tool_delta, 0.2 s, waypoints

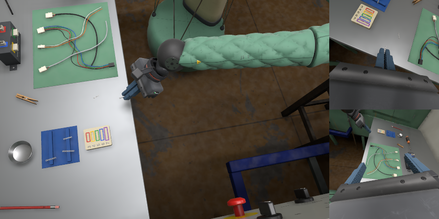R -269 539 736, 9 46 -88, -86 -41 -30, 110. L -82 733 322, -64 72 -26, -39 -2 92, 4. Camera 779, 5 94 35, 100 -5 0

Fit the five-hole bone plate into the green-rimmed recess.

R500500500500500500500 L517488514522497473503
